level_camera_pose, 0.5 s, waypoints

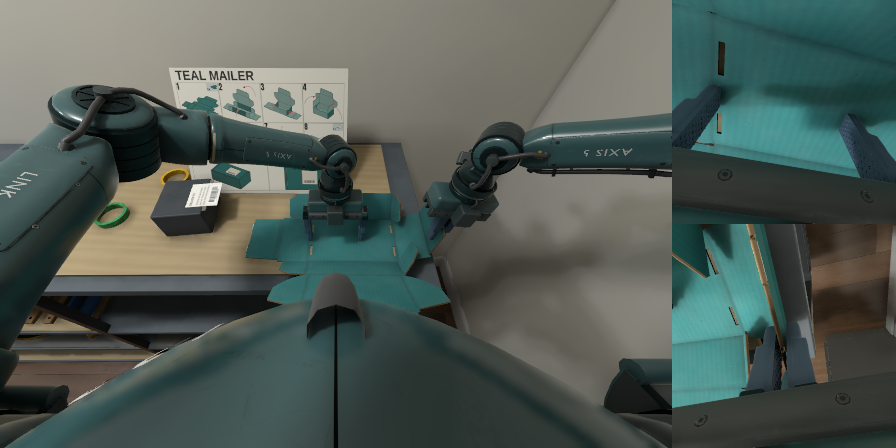R 211 427 312, -13 99 -1, 99 13 0, 7. L -1 485 349, 0 99 -11, 100 0 0, 109. Base. Head 0 52. Camera 510, 0 79 62, 100 0 0
R553607328487599499599513500007 L500621337500599489600500500109 B500500500 E500500

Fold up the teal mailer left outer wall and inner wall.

R549602329487599498599513500010 L499625337498599488600502501110 E499499
